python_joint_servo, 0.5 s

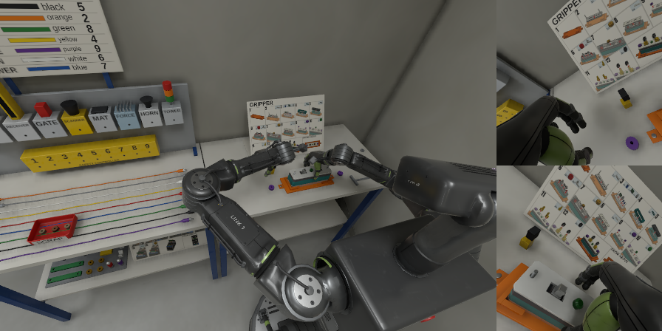R joints 59 34 -57 110 36 -93 59, 523 -131 81, 0 -1 -100, 100 -3 0, 67, tips 15 6 125, 24 88 126, 6 88 125, -10 41 63, -21 39 57. L joints 101 34 -99 108 60 -82 88, 523 109 143, 1 1 -100, -99 -17 -1, 29, tips 15 -25 125, 23 -69 126, 6 -69 125, -10 -40 66, -21 -39 60. Torso joints 352. Base. Camera -38 390 815, 65 -24 -72, -28 -96 7
right.servo_j([1.037, 0.598, -1.003, 1.916, 0.631, -1.624, 1.026])
right.gripper.move(0.067)
right.move_thumb(0.015, 0.006, 0.125)
right.move_index(0.024, 0.088, 0.126)
right.move_middle(0.006, 0.088, 0.125)
right.move_ring(-0.010, 0.041, 0.063)
right.move_little(-0.021, 0.039, 0.057)
left.servo_j([1.768, 0.586, -1.721, 1.886, 1.052, -1.433, 1.528])
left.gripper.move(0.029)
left.move_thumb(0.015, -0.025, 0.125)
left.move_index(0.023, -0.069, 0.126)
left.move_middle(0.006, -0.069, 0.125)
left.move_ring(-0.010, -0.040, 0.066)
left.move_little(-0.021, -0.039, 0.060)
torso.move(0.352)
base.move(0.000, 0.000, 0.000)

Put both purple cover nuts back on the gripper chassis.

right.servo_j([1.077, 0.589, -0.978, 1.919, 0.668, -1.669, 1.014])
right.gripper.move(0.066)
right.move_index(0.024, 0.087, 0.126)
right.move_ring(-0.010, 0.041, 0.065)
right.move_little(-0.021, 0.039, 0.059)
left.gripper.move(0.030)
left.move_thumb(0.015, -0.024, 0.125)
left.move_index(0.023, -0.068, 0.125)
left.move_ring(-0.010, -0.040, 0.067)
left.move_little(-0.021, -0.039, 0.059)
